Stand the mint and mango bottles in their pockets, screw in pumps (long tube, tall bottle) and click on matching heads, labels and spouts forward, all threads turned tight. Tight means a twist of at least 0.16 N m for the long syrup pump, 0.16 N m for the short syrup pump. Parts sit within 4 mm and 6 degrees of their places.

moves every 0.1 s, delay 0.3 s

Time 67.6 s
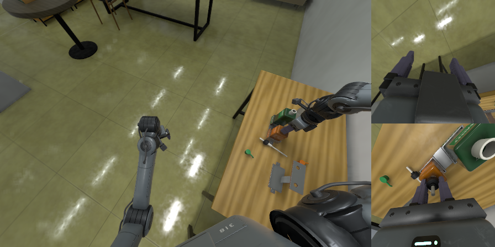C565 R629652310500600499593500538029e629522264 L462669301500600500592500538094e453646216

R501500500500551500500
R501500500500532500500
R501500499500513500500
Re498498502
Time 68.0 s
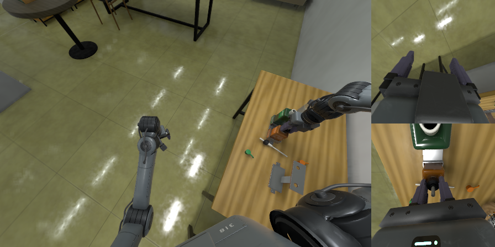C565 R629653310499600500588501453030e635527259 L462669301500600500592500538094e453646216

hold
hold
R500500499500523500500
R500500499500546500500
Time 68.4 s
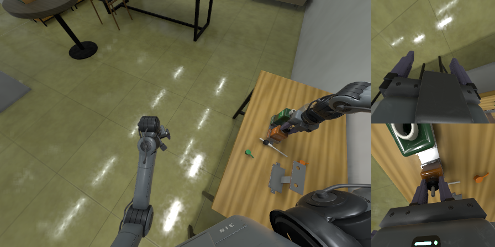C565 R629653310499600500582501443029e635528258 L462669301500600500592500538094e453646216

R501500500500554500500
R501501500500555500500
R501501500500555500500
R500501500500551501500
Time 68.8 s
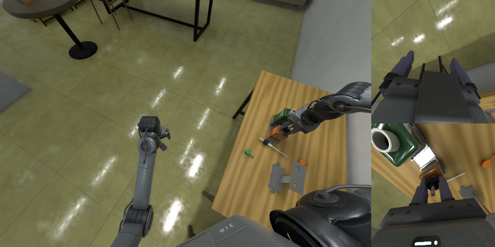C565 R629653310500600500551500414030e637529257 L462670301500600500592500538094e453646216

R500501500500532501500
R499500501500512500500
R499500501
hold
